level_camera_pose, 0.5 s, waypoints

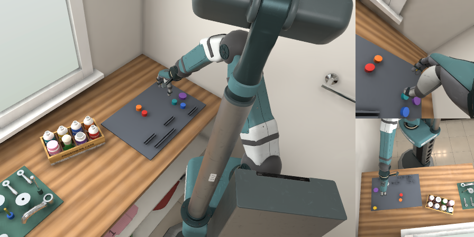R 35 887 964, 6 100 4, -54 0 84, 52, tips 15 13 124, 24 80 125, 6 80 126. Base. Camera 1013, 8 75 66, 99 -11 0
R509722491506600504446500584052t500500500i500500500m500500500 B500500500

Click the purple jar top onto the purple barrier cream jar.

R532729508509600504459500591052 B501500500
